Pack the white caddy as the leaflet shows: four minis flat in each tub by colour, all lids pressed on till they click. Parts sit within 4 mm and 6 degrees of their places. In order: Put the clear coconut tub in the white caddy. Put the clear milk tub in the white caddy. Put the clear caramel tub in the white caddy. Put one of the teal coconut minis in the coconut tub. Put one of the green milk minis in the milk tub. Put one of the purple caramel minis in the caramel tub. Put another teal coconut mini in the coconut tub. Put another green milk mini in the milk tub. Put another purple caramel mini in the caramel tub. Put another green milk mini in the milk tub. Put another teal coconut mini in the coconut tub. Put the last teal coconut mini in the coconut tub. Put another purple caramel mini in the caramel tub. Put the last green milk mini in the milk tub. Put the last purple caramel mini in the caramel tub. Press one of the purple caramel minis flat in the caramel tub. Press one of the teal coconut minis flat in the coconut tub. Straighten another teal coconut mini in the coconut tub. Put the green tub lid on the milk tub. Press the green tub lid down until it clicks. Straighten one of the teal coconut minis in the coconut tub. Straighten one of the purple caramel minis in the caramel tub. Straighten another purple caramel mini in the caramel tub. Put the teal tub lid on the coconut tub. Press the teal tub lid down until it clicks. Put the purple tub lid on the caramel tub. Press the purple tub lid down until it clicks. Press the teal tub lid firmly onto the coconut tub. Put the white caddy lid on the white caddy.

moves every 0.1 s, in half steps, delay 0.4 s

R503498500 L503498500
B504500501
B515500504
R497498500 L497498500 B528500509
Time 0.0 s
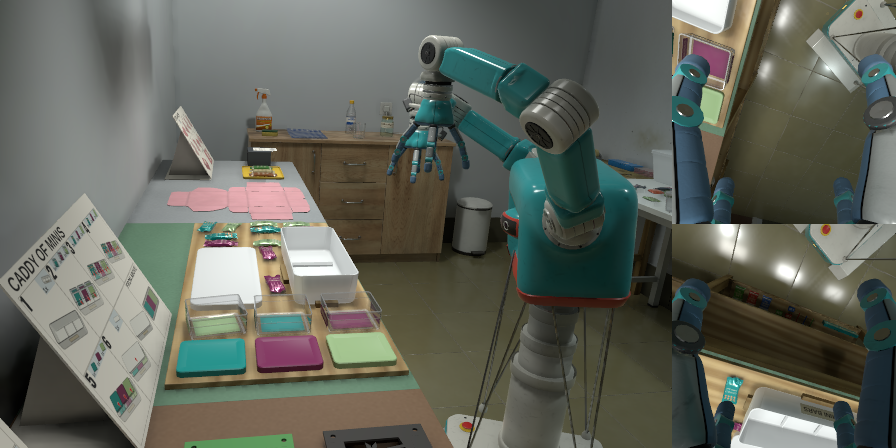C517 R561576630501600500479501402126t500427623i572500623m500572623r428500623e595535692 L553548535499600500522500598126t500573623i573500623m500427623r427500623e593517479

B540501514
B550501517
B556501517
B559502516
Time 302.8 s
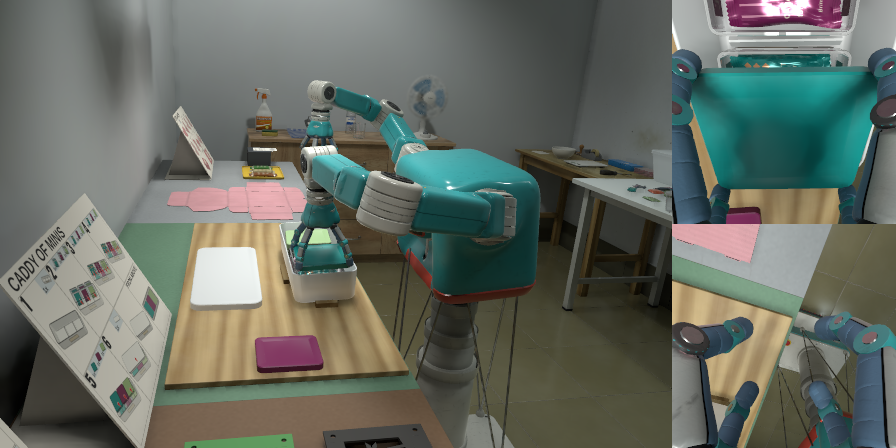C517 R491580689500600500596500473063t500461623i538500623m500538623r461500623e547547731 L498605542505600504558494582126t500578620i577500620m500423620r422500620e526556473

L499496513496502499500i491501504m499510504r513501505
L496496516493502499500i491501503m499510504r513501504
L496498516493502499500i491501503m499510504r513501504
L497500511i491501503m499510504r512501504
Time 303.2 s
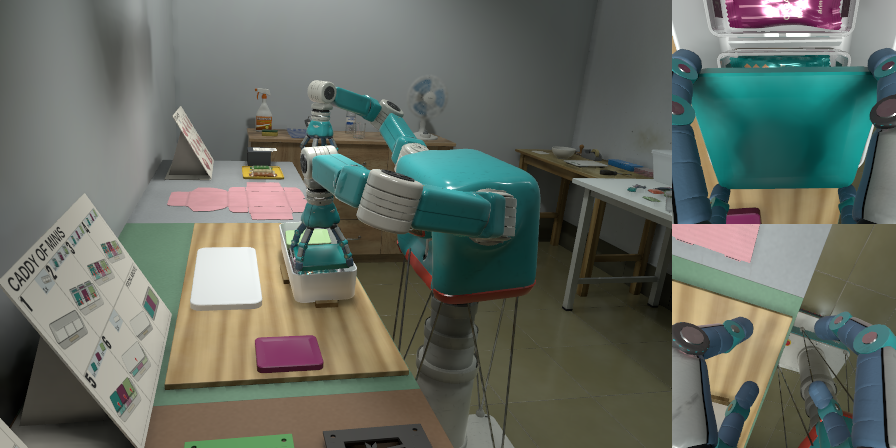C517 R491580689500600500596500473063t500461623i538500623m500538623r461500623e547547731 L498605542505600504557493582126t500578620i577500620m500422620r422500620e527555474

L500502506i491502503m498510504r512502505
L503510500t499490504i492502503m498510504r513502505
L504520501t499490504i492502503m498510504r513502505
L503522503t499490504i492502503m498510504r513502505
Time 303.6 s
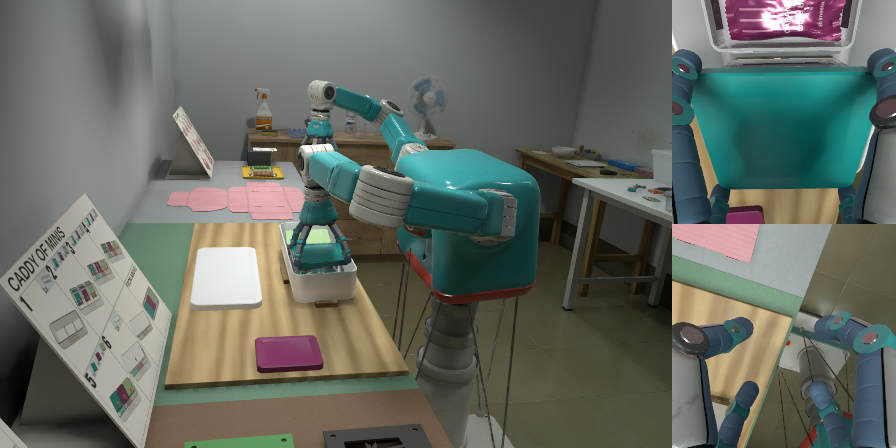C517 R491580689500600500596500473063t500461623i538500623m500538623r461500623e547547731 L497605545506600500559496581126t500578620i577500620m500422620r422500620e523554478

L504522501t499490504i492502503m498510504r513502505
L503520500t499490504i492502503m498510504r513502505
L501516501t499490504i492502503m498510504r513502505
L501508501t499490504i492502504m498510504r513502505
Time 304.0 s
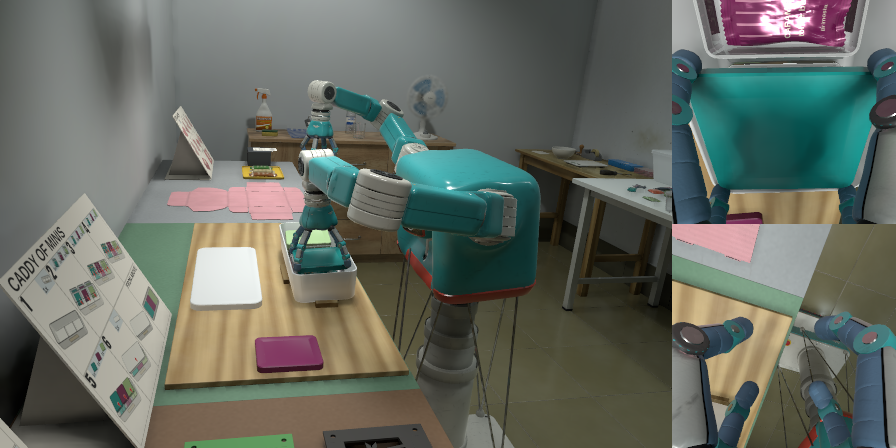C517 R491580689500600500596500473063t500461623i538500623m500538623r461500623e547547731 L497609546506600500558496581126t500578620i577500620m500422620r422500620e523556478

Lt499490504i492502504m498510504r513502505
Lt499490504i492502504m498510504r513502505
Lt499490504i492502503m498510504r513502505
Lt499492503i493501502m498508503r510501504
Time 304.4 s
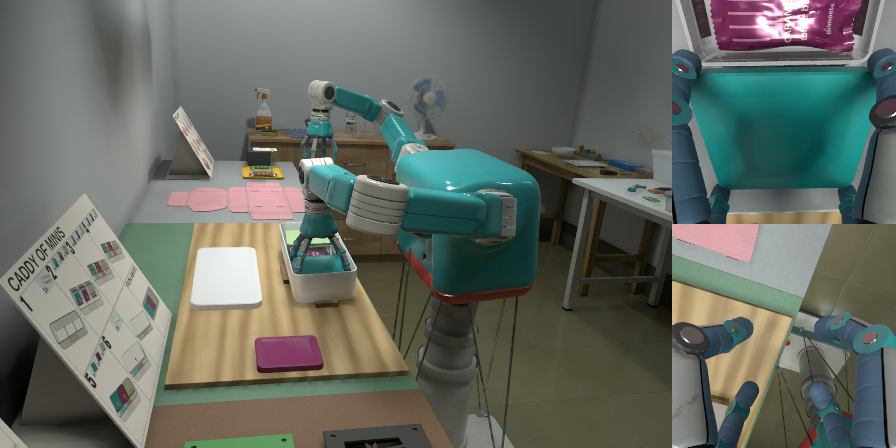C517 R491580689500600500596500473063t500461623i538500623m500538623r461500623e547547731 L498613546506600500559496581126t500578620i577500620m500422620r422500620e522558478

Lt500497501i498500501m499503501r504500502
Lt500501500i501500500m500499500r499500500
Lt500502499i502500499m500498499r498500499
Lt500503498i503500498m500496498r497500498
Li503500498m500496497r497500498
Lm500495496r498500498
Lt500501499m500494496r500500499
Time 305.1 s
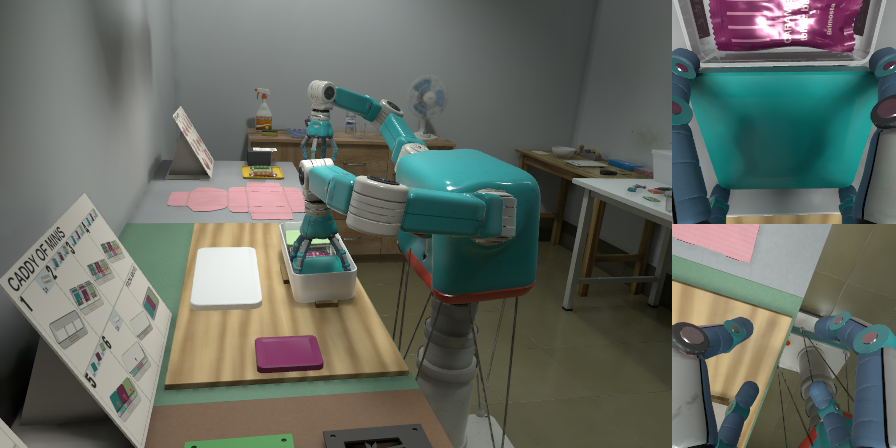C517 R491580689500600500596500473063t500461623i538500623m500538623r461500623e547547731 L498613546506600500559496581126t500579619i579500620m500422620r421500619e522559478

hold
Lm500493496
L500496500499500501500m500492496
L500494500493500499500
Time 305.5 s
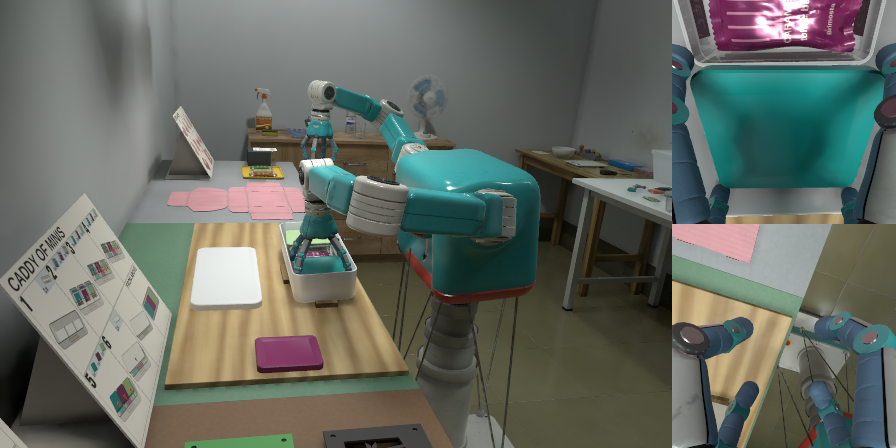C517 R491580689500600500596500473063t500461623i538500623m500538623r461500623e547547731 L498613546506600500559496581126t500582618i581500618m500422619r418500618e522559478

L500490503486500497500m500491495
L499486504480502497500
L499484504476502496500m500492495
L497486503476502496500m500492496
L500488503480502497500i501500499m500498499r499500500
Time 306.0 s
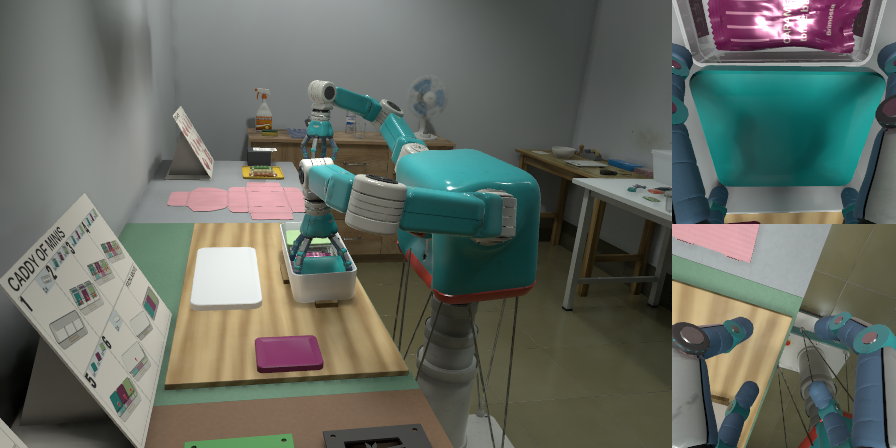C517 R491580689500600500596500473063t500461623i538500623m500538623r461500623e547547731 L498613546507600497558498581126t500583617i582500618m500420618r419500617e521558479

L501492501487502499500m500504503
Lr499500500
Lr499500500
hold
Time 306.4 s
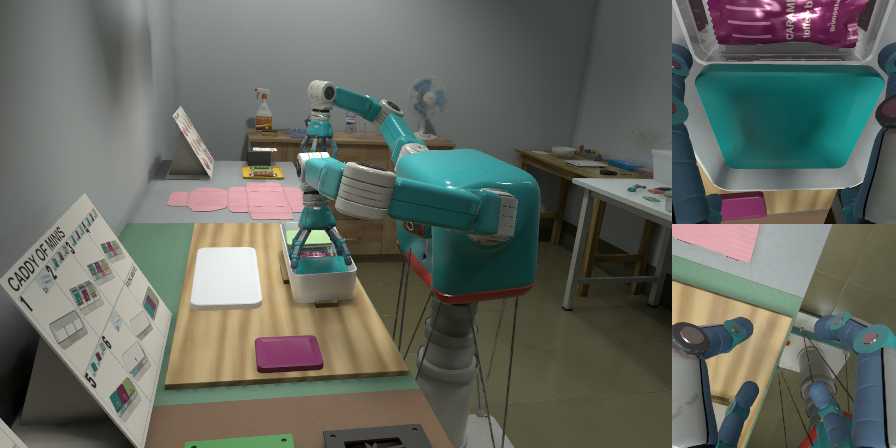C517 R491580689500600500596500473063t500461623i538500623m500538623r461500623e547547731 L497610546510597480559511580126t500583617i582500618m500412614r419500617e517555488

Lt500503498i503500498m500498499r497500498
L504500496500498500500
L508504492500496500500i503500498
L508506492i503500498m500499499
L504504496i502500499
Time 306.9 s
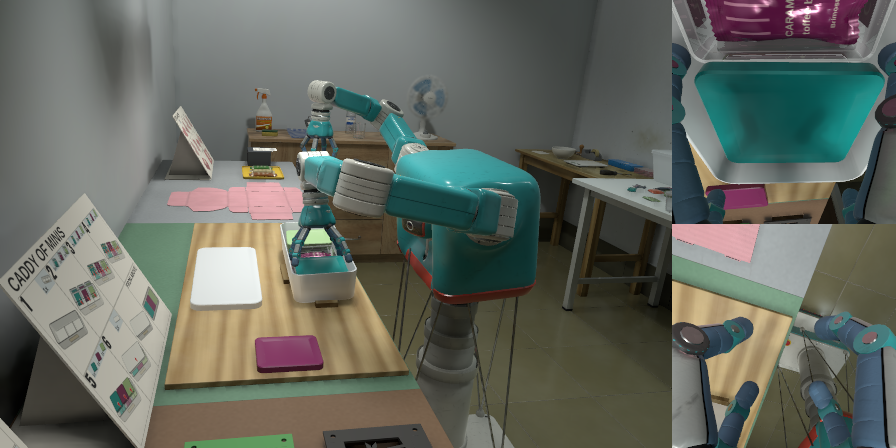C517 R491580689500600500596500473063t500461623i538500623m500538623r461500623e547547731 L497610546510597476560513579126t500583617i582500617m500417617r417500617e516554490

L503502494i501500500
L503500492
L501498493
hold
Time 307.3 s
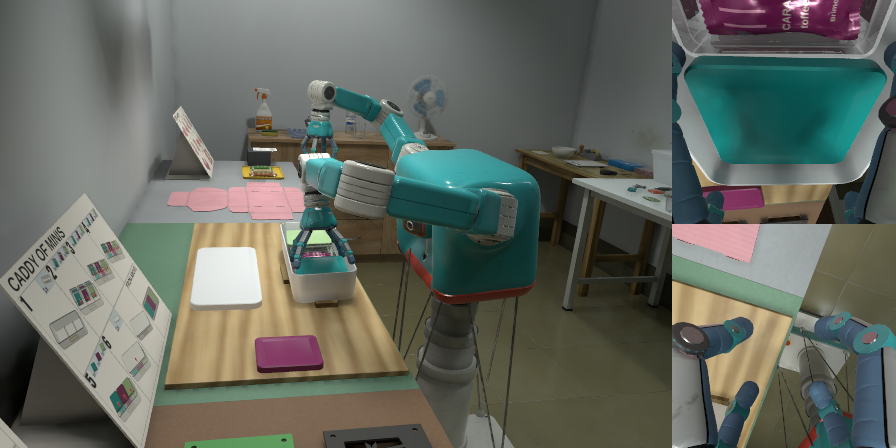C517 R491580689500600500596500473063t500461623i538500623m500538623r461500623e547547731 L498611545510597476559513580126t500586615i585500615m500415616r415500615e517554489

L500498503
L500500508
L500506508
L501510504i501500499
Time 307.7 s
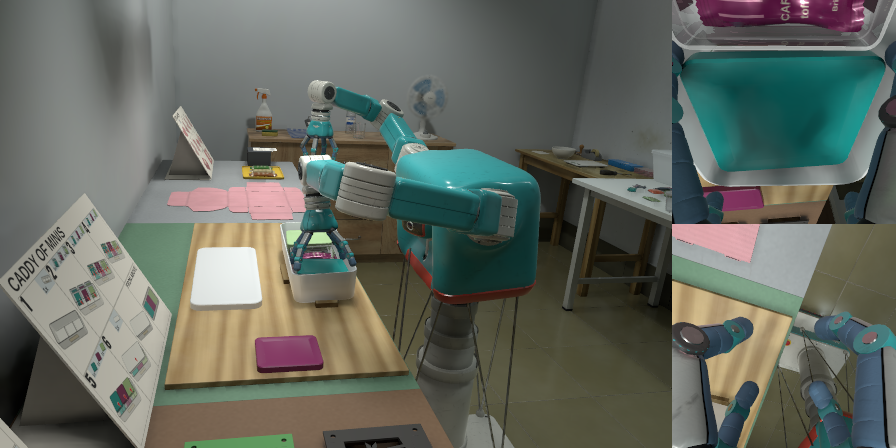C517 R491580689500600500596500473063t500461623i538500623m500538623r461500623e547547731 L499612544510597476559513580126t500586615i586500615m500415615r414500615e517555488

L501508501
hold
L500498497
L501496493i502500498
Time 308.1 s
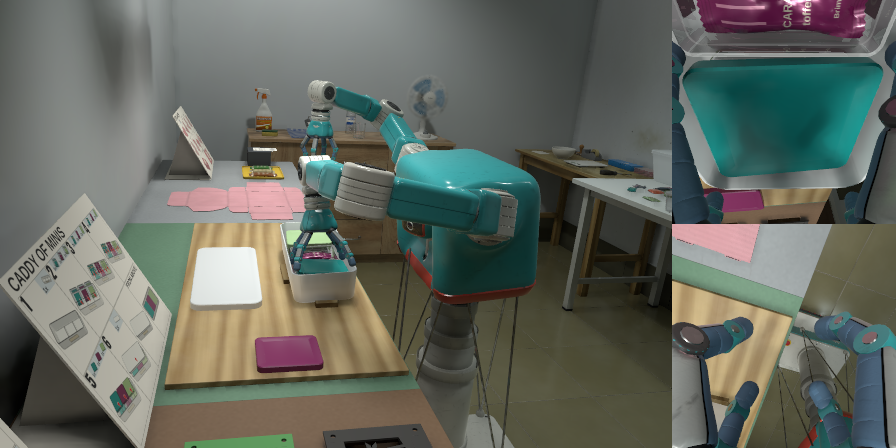C517 R491580689500600500596500473063t500461623i538500623m500538623r461500623e547547731 L498612545510597476559513580126t500586615i585500616m500415615r414500615e517555489

L503494492
L503494492
L501494493i502500499
L501494493i502500499
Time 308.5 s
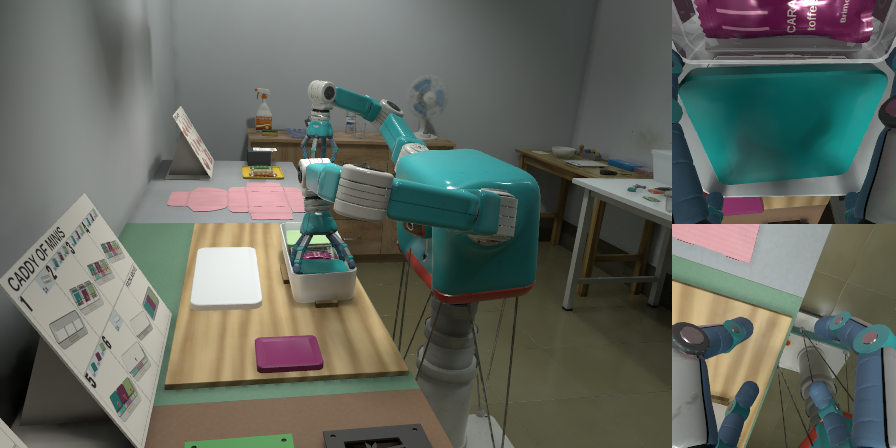C517 R491580689500600500596500473063t500461623i538500623m500538623r461500623e547547731 L498614545510597476559513580126t500586615i585500616m500415615r414500615e516556489

L501494496
L501494499
L500482500i502500499e503484503
L500470500
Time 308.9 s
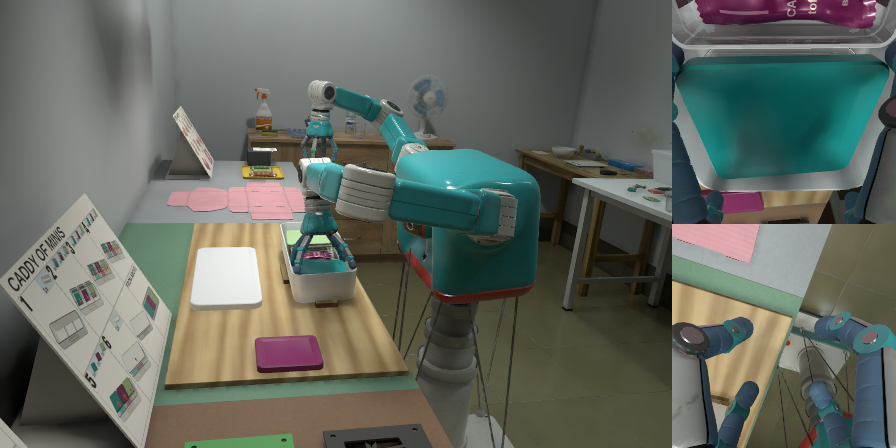C517 R491580689500600500596500473063t500461623i538500623m500538623r461500623e547547731 L499613543510597476559513580126t500586615i585500615m500415615r414500615e517555487

L499466499513498504500
L499466499527498507500
L496476516535498507500i501500500
L493486535538500507500i500500501
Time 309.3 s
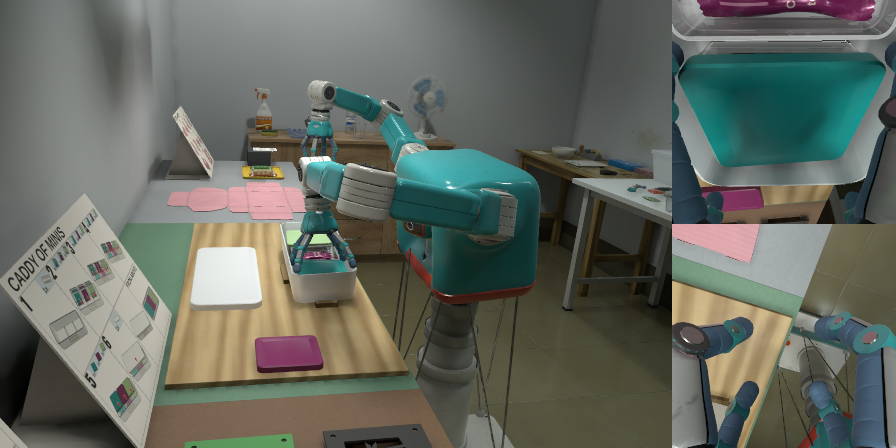C517 R491580689500600500596500473063t500461623i538500623m500538623r461500623e547547731 L499611543511597476559513580126t500586615i586500615m500415615r414500615e518554487

L493492530525502506500i499500501
L497496511510500501500
hold
hold
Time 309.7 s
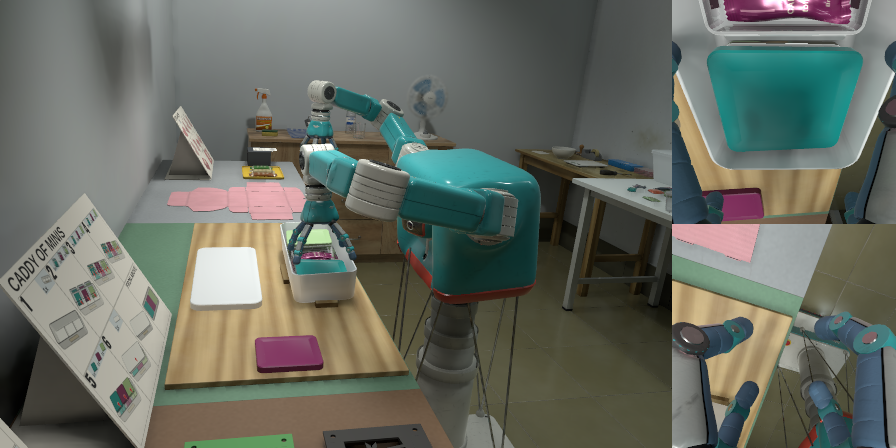C517 R491580689500600500596500473063t500461623i538500623m500538623r461500623e547547731 L498605544507600493558502582126t500586615i587500614m500415615r414500615e522553481

L506500497489502503500t500497502i496500502m500503502r503500502
L508500494476504504500i493500504m500505503r505500503
L507500493473504504500t500490505i481500508m500517508r517500508
L507500493473504504500t500499501i497500502m500503502r504500502
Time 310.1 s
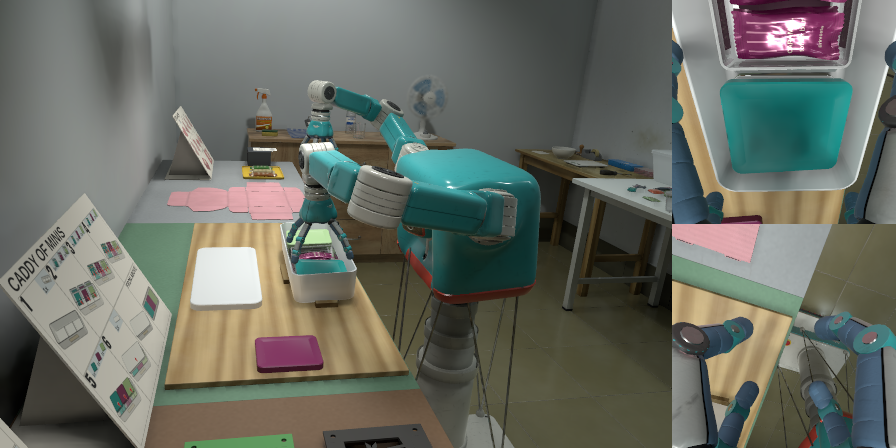C517 R491580689500600500596500473063t500461623i538500623m500538623r461500623e547547731 L497605548505600505558493581126t500586615i586500615m500415615r414500615e523555479

L508502492472504506500t500490505i485500506m500515506r515500506
L507504493473502504500t500501501i506500498m500495499r496500499
L507512496484500501500t500502499i507500497m500494497r494500497
L504520499
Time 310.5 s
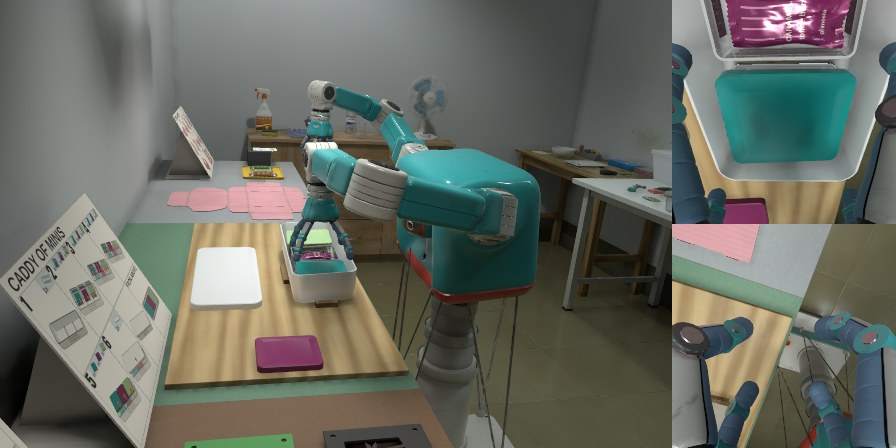C517 R491580689500600500596500473063t500461623i538500623m500538623r461500623e547547731 L498605547503600491560505580126t500582617i579500619m500420618r420500618e521552483

L503522500
L501516501
Lr499500500
hold
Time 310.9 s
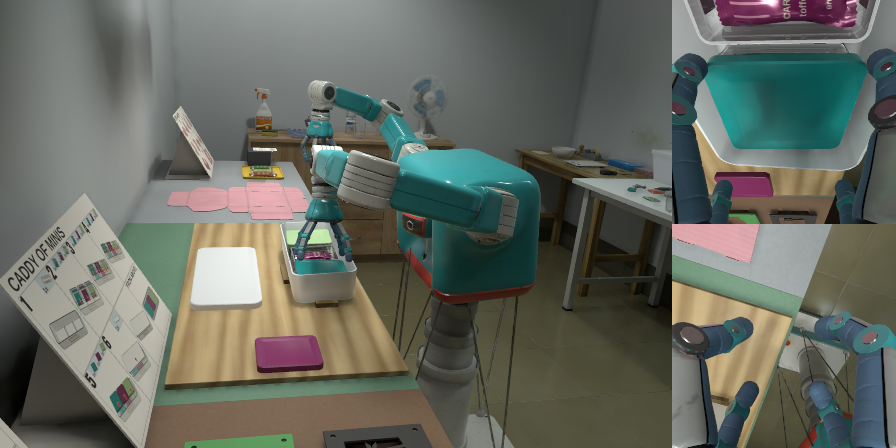C517 R491580689500600500596500473063t500461623i538500623m500538623r461500623e547547731 L499607545500597474561521577126t500579620i576500621m500423621r424500621e518550489

L500498500
L497498497
L496498496
L494498497
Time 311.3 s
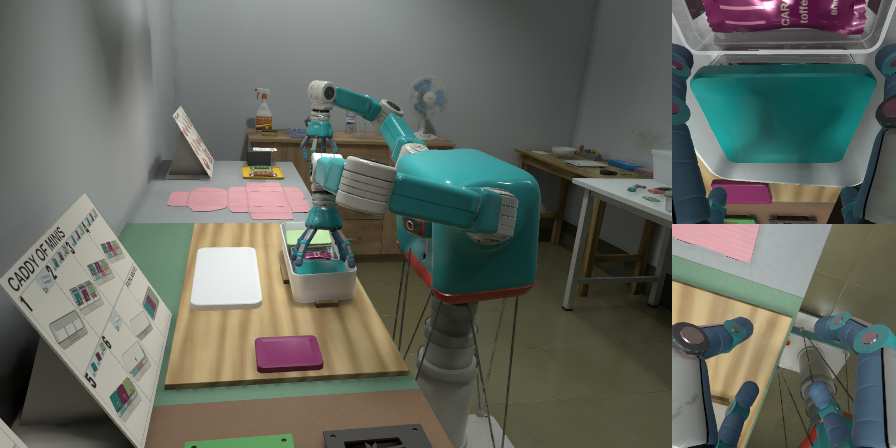C517 R491580689500600500596500473063t500461623i538500623m500538623r461500623e547547731 L499611545500597474560521577126t500582618i582500618m500418618r419500618e517552489

hold
L500496500
L503486500
L503474500501500501500
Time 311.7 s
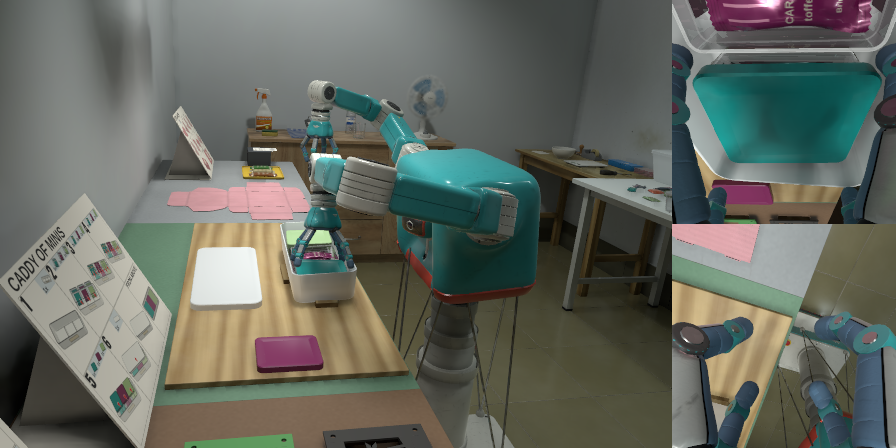C517 R491580689500600500596500473063t500461623i538500623m500538623r461500623e547547731 L498611545500597474561521577126t500582618i582500618m500418618r418500618e517552488

L501470499516500499500
L499474499530498496500
L497482508540496494500e525510455
L496488521540494494500
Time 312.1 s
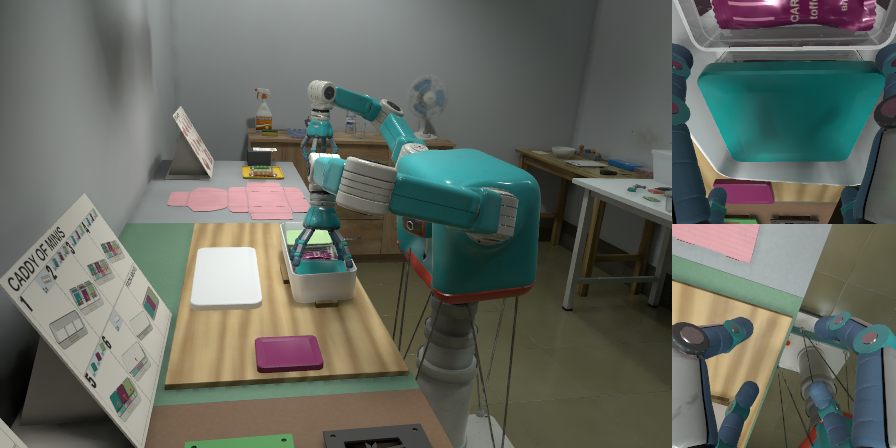C517 R491580689500600500596500473063t500461623i538500623m500538623r461500623e547547731 L498610544500597474561521577126t500582618i582500618m500418618r418500618e518552488

L497492517525496497500
hold
L501498501
hold
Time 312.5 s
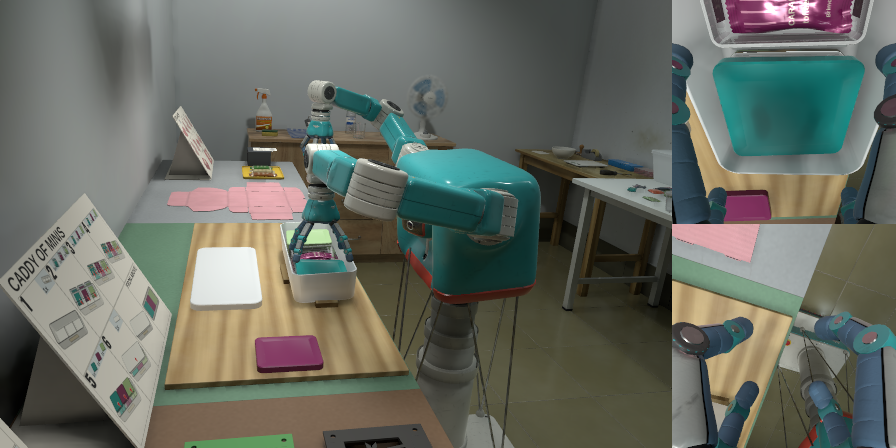C517 R491580689500600500596500473063t500461623i538500623m500538623r461500623e547547731 L498605545503600493560504580126t500582618i582500618m500418618r418500618e522552481

L503498500497500500500
L503500497487502501500
L504500496477506503500
L506500494473506504500
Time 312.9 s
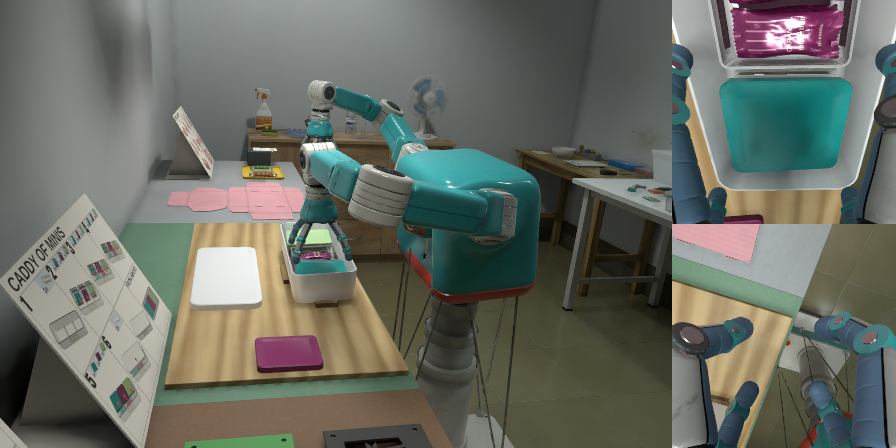C517 R491580689500600500596500473063t500461623i538500623m500538623r461500623e547547731 L497605548504600505558494581126t500582618i582500618m500418618r418500618e523554478

L506500492470506504500
L504500493470508504500
L504500496473506504500
L506510497483504503500
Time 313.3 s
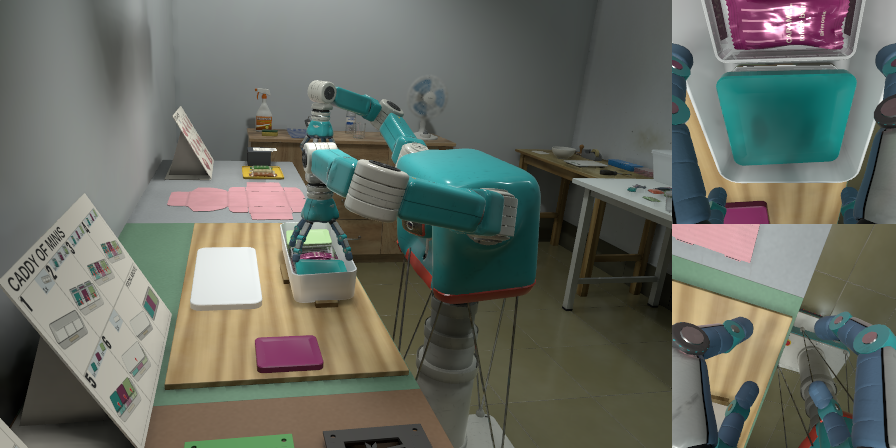C517 R491580689500600500596500473063t500461623i538500623m500538623r461500623e547547731 L498605547503600493561504579126t500582618i582500618m500418618r418500618e521553481

L504522499
L503522500
L501516501
L503508503
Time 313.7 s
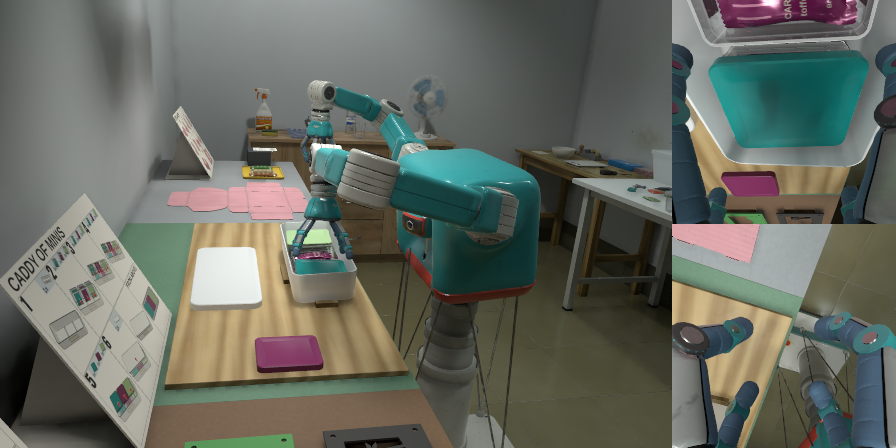C517 R491580689500600500596500473063t500461623i538500623m500538623r461500623e547547731 L498606545499596473563522574126t500582618i582500618m500418618r418500618e518549489

hold
L503498500
hold
hold
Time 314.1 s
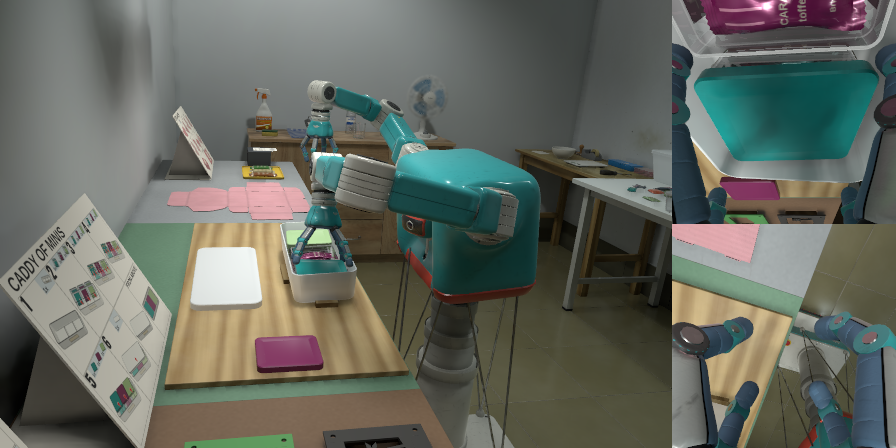C517 R491580689500600500596500473063t500461623i538500623m500538623r461500623e547547731 L498611545499596472564523573126t500582618i582500618m500418618r418500618e517552490

L503498497t500501500
L503498494
L500498494
L497496497
hold
L497498500
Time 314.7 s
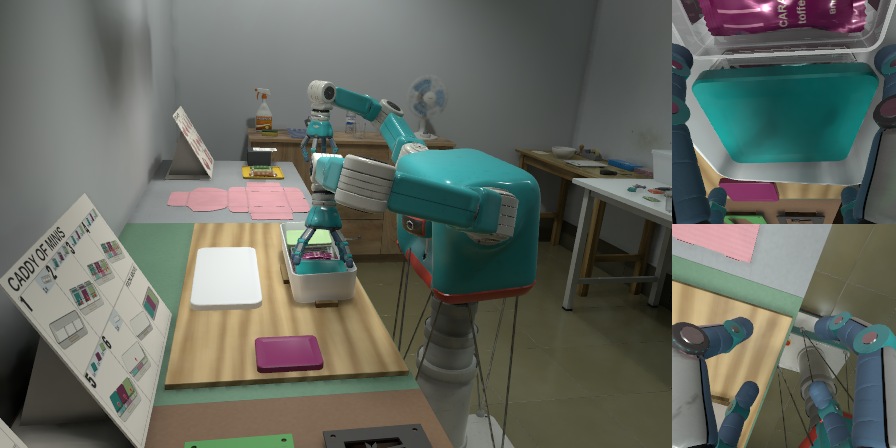C517 R491580689500600500596500473063t500461623i538500623m500538623r461500623e547547731 L499611545499596472564523574126t500581618i582500618m500418618r418500618e517552490

hold
L500498500
hold
hold
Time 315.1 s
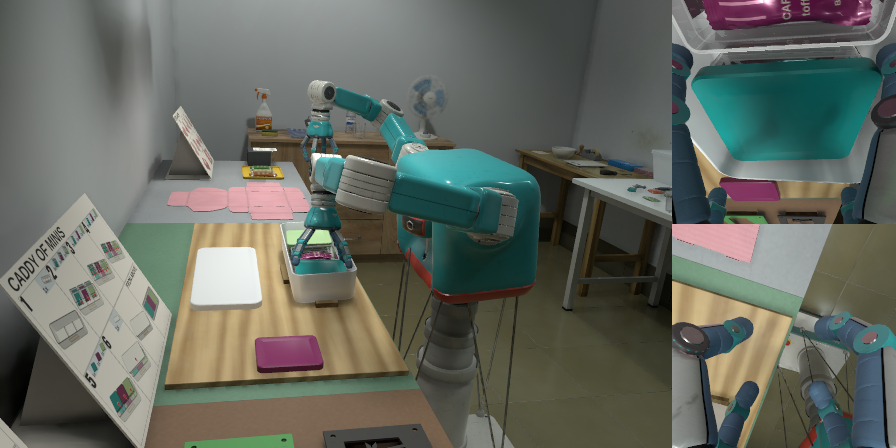C517 R491580689500600500596500473063t500461623i538500623m500538623r461500623e547547731 L498611544499596472564522574126t500582618i582500618m500418618r418500618e517552489

L501492501t500490505i491500505m500508505r509500505
L501484501t500487505i487500505m500511505r512500505
L501478499506500500500t500488505i487500505m500511505r512500505
L500478497511498497500t500497501i489500502m500511503r510500502
L500486494517496497500t500506497m500508501r507500500
L499492496523494497500t500507497i496500500r505500500
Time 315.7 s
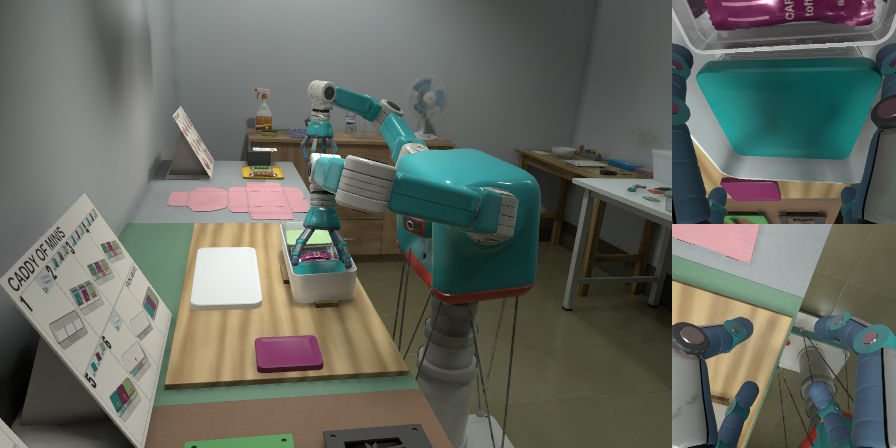C517 R491580689500600500596500473063t500461623i538500623m500538623r461500623e547547731 L498610544499596472564522574126t500581619i581500619m500419618r420500619e517552489

L501496496524494496500t500499501i494500501m500506501r506500501
L503498497523494497500t500482507i478500502m500523502r522500502
L503498497523494497500t500491503i500500499m500501500r501500500
L500498497523494497500t500493501i505500499m500496499r496500499
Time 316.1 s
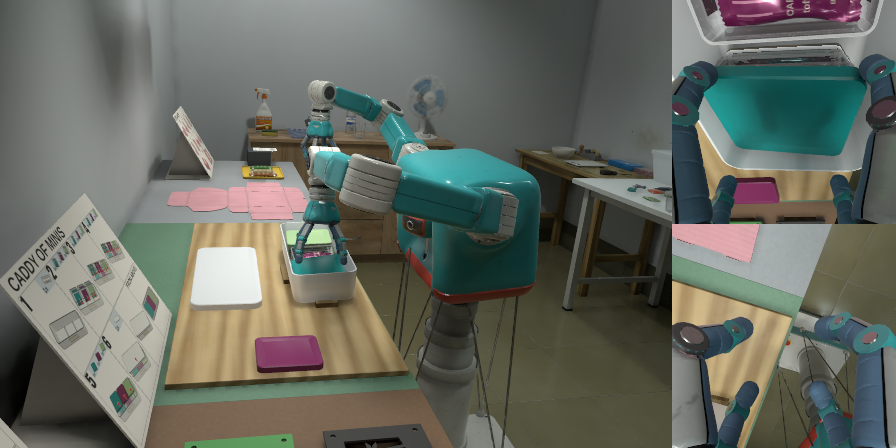C517 R491580689500600500596500473063t500461623i538500623m500538623r461500623e547547731 L498607544500598480563516576126t500574622i566500623m500433623r433500623e519551485

L501506499516496499500t500499498
L503516500t500498499r494500499e506504492
L501520501e499504501
L501520501
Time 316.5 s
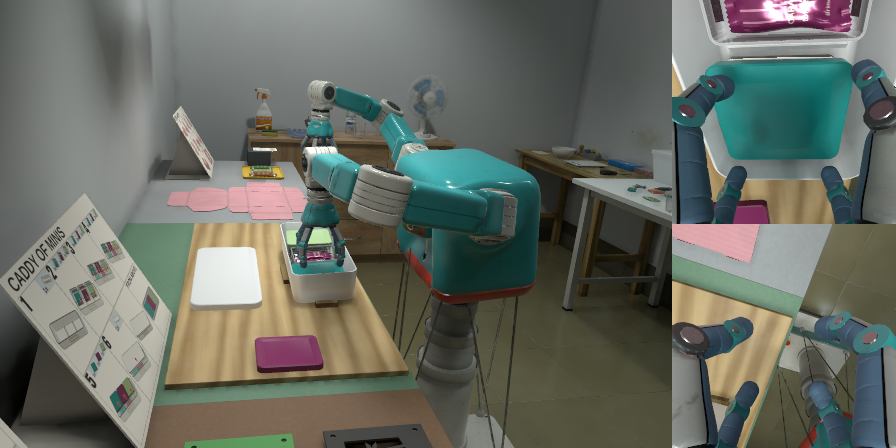C517 R491580689500600500596500473063t500461623i538500623m500538623r461500623e547547731 L498607544504600497560500580105t500566625i553500625m500447625r447500625e523554478

L504518501
L503514500
L503512500
L503518500
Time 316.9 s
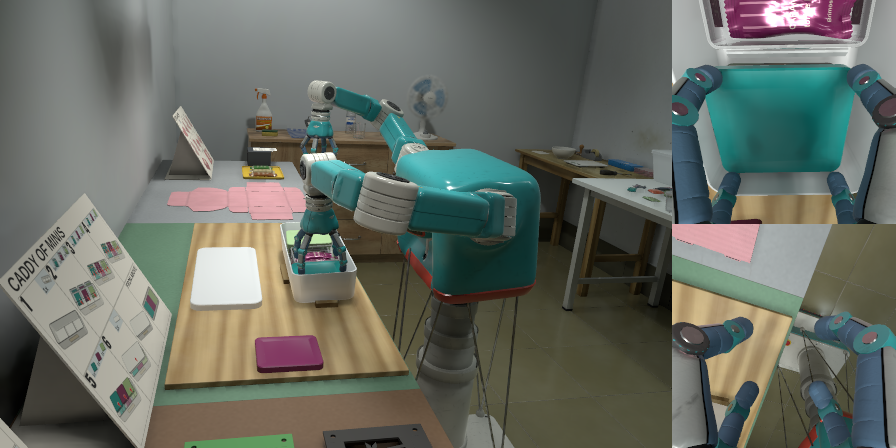C517 R491580689500600500596500473063t500461623i538500623m500538623r461500623e547547731 L498610544505600504558494581115t500565623i564500623m500436623r436500623e525556475

hold
L503516500
hold
hold
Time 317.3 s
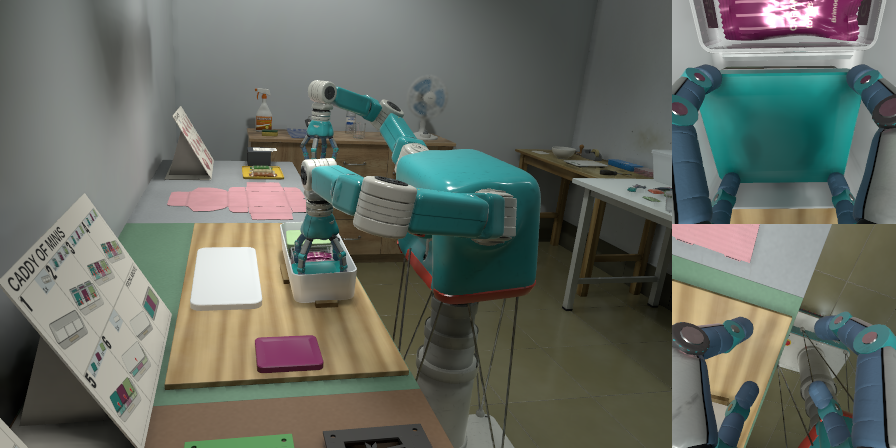C517 R491580689500600500596500473063t500461623i538500623m500538623r461500623e547547731 L498612544504600504558494581115t500564623i564500623m500436623r436500623e525558475

L503502500
L501492499
L501490499
hold
L501502501
L501510501
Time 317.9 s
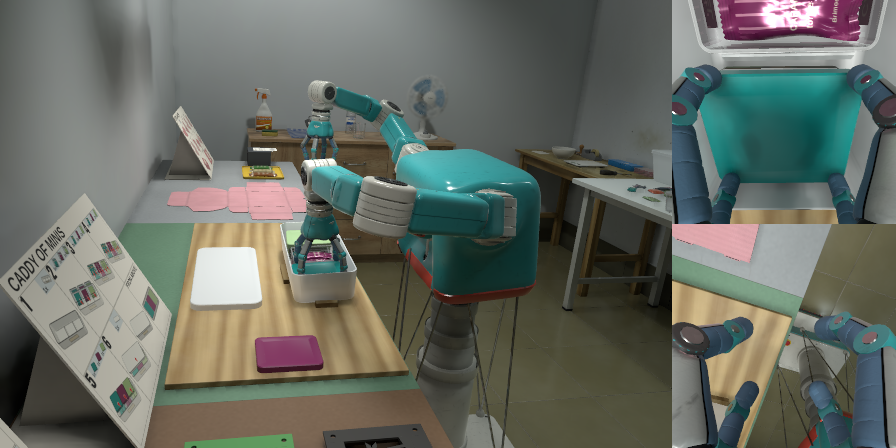C517 R491580689500600500596500473063t500461623i538500623m500538623r461500623e547547731 L498613544504600504558494581115t500564623i564500623m500436623r436500623e525558475

L504506499500502500500
L506504497
L507504496501504499500
L508502497i499500500m500501500
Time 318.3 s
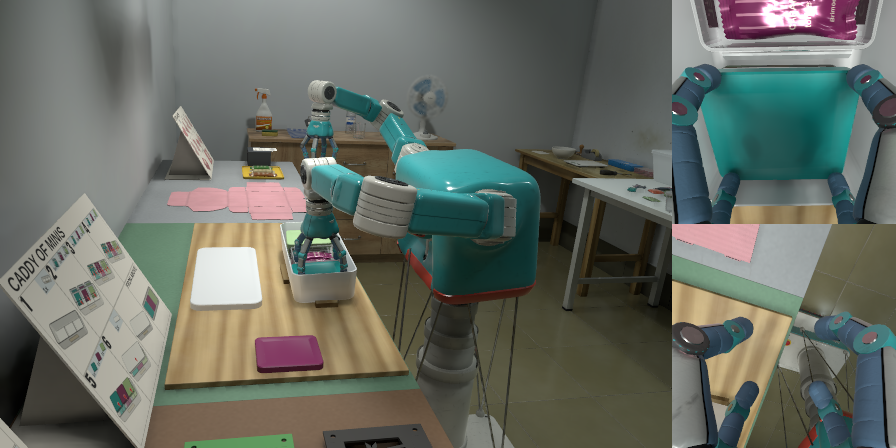C517 R491580689500600500596500473063t500461623i538500623m500538623r461500623e547547731 L498612544504600504558494581115t500564623i565500623m500435623r436500623e525558475

hold
hold
hold
L503496497t500508500i508500500m500493501r490500500
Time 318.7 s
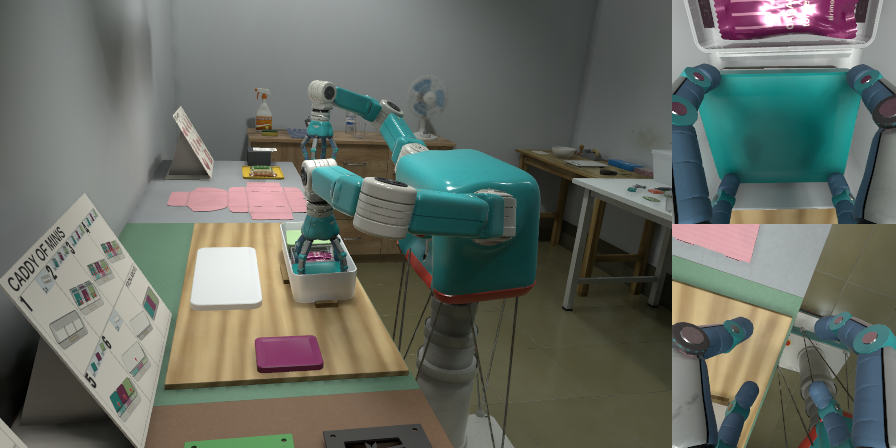C517 R491580689500600500596500473063t500461623i538500623m500538623r461500623e547547731 L498613544504600504560494580116t500564623i565500623m500435623r436500623e525558474

L503486497t500514497i518500495m500482495r479500494
L501470499t500519492i522500491m500476489r477500490
L500460494t500515492i514500492m500485491
L494464475i506500495m500493495r485500489
L489472449r492500494
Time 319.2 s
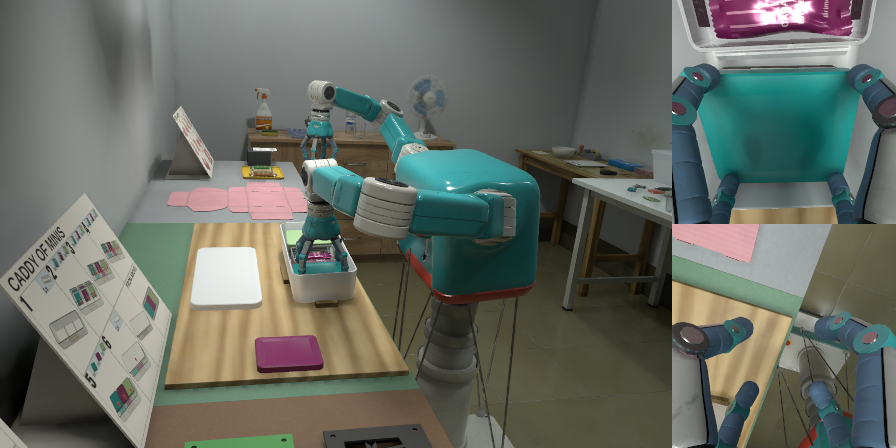C517 R491580689500600500596500473063t500461623i538500623m500538623r461500623e547547731 L499613543505600504560494580119t500566623i566500623m500434623r434500623e525558474

L483482421500498500500t500500499r499500499
L480490398499498501500t500499500r503500502e555494450
L482488388494498506500e558494453
L484484388490498510500e558492459
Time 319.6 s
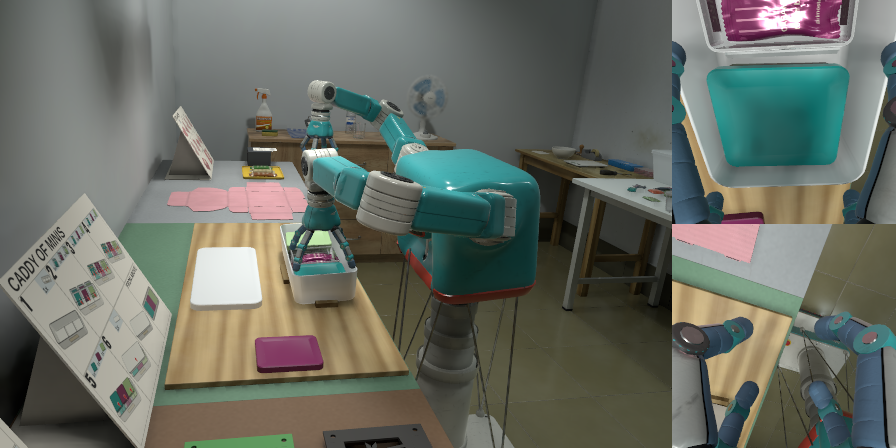C517 R491580689500600500596500473063t500461623i538500623m500538623r461500623e547547731 L498606541505600504560493580126t500586615i585500616m500414615r414500615e527555473

L483488387
L479496383496498501500
L477506384
L479514388499498501500
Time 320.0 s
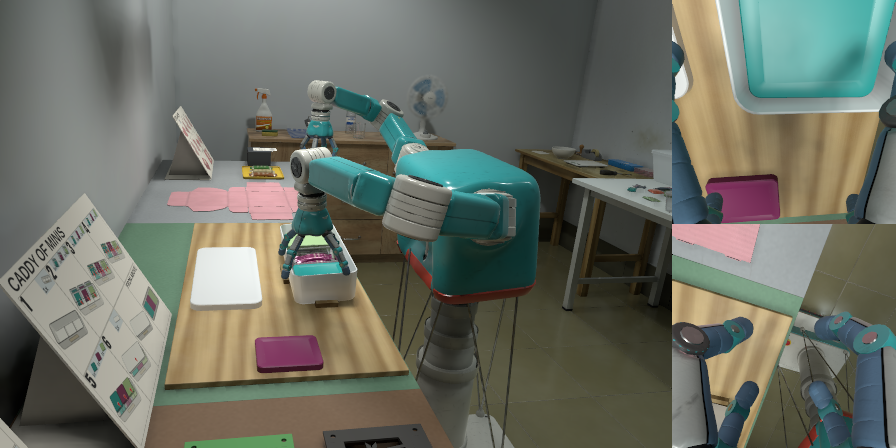C517 R491580689500600500596500473063t500461623i538500623m500538623r461500623e547547731 L493603520503600503559496580126t500586615i585500615m500414615r413500614e538554463

L482530402
L486546421499498501500
L492552452
L497546477
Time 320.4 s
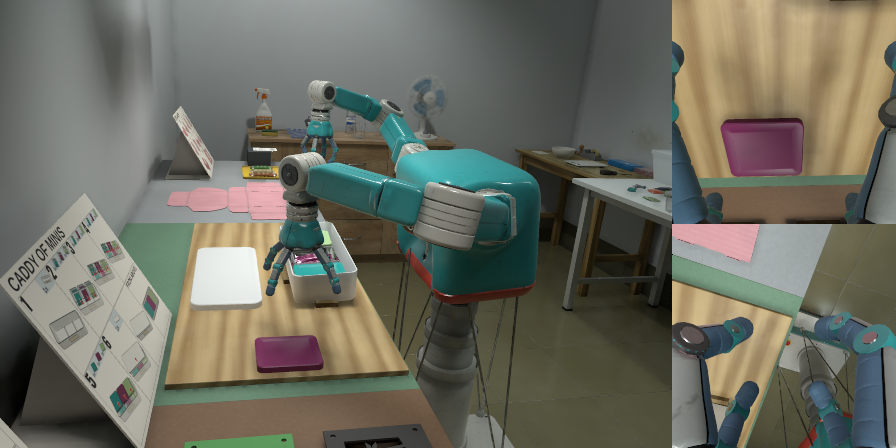C517 R491580689500600500596500473063t500461623i538500623m500538623r461500623e547547731 L488603495500600500558500581126t500586615i585500615m500414615r414500615e549555455

L500526494
L500506500500500500500
hold
hold
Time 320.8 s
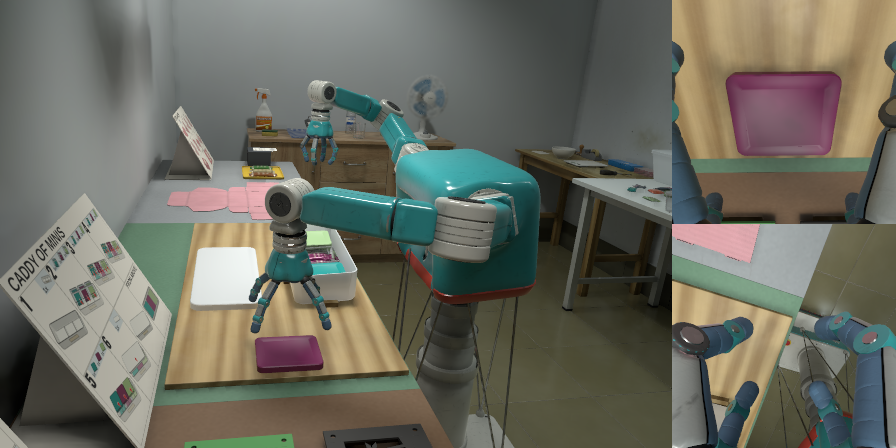C517 R491580689500600500596500473063t500461623i538500623m500538623r461500623e547547731 L484612478500600500557500582126t500586615i585500615m500414615r414500615e553559452

L504508493500498500500
L508520486
L508528486
L506532489
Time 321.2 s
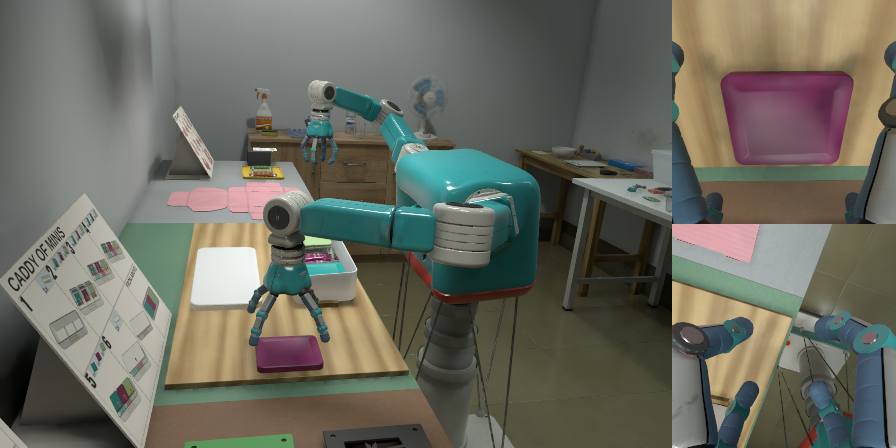C517 R491580689500600500596500473063t500461623i538500623m500538623r461500623e547547731 L484616477500600500557500582126t500586615i585500615m500414615r414500615e553561452

L503530494
L503524497e500502500
L503520500
L501516501
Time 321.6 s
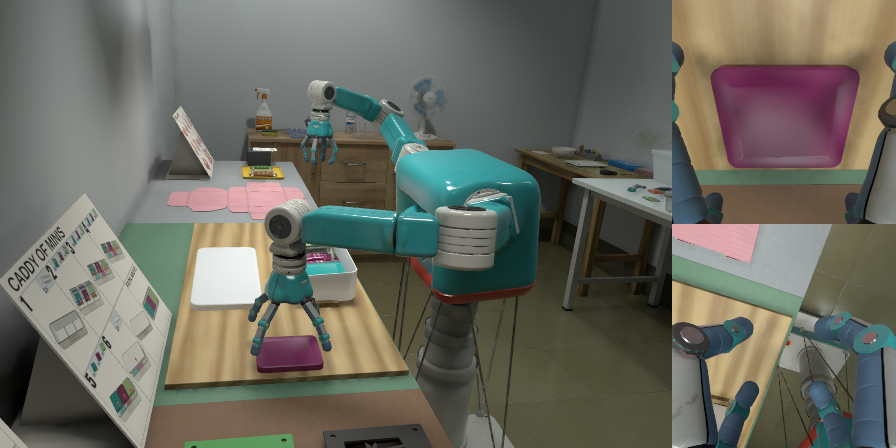C517 R491580689500600500596500473063t500461623i538500623m500538623r461500623e547547731 L485620475500600500556500583126t500586615i585500615m500414615r414500615e554562451

hold
hold
hold
Lt500493505i494500505m500509506r509500506
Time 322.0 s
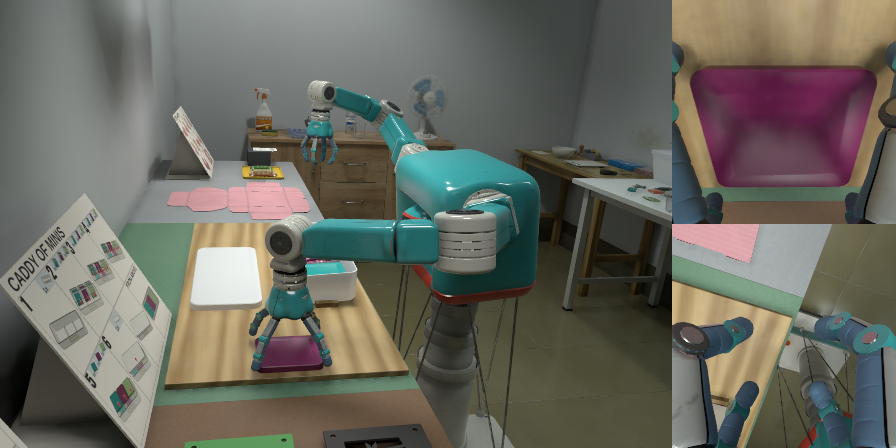C517 R491580689500600500596500473063t500461623i538500623m500538623r461500623e547547731 L485626474500600500557500582126t500586615i585500615m500414615r414500615e554563451

Lt500489507i490500507m500512508r512500508
Lt500489507i489500507m500512508r512500508
Lt500499500i499500500m500502500r502500500
Lt500499500i496500501m500506502r506500502
L501500499500498500500t500495501i491500503m500512504r511500503
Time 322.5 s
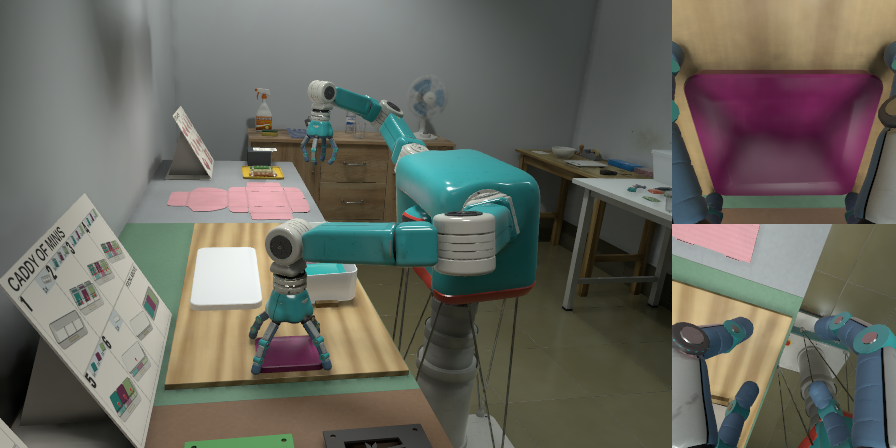C517 R491580689500600500596500473063t500461623i538500623m500538623r461500623e547547731 L485627474500600500557500582126t500585616i585500615m500415616r415500616e554564451

Lt500493503i487500505m500514505r513500505
L501498501500500500500t500493503
Lm500512505r511500504
hold
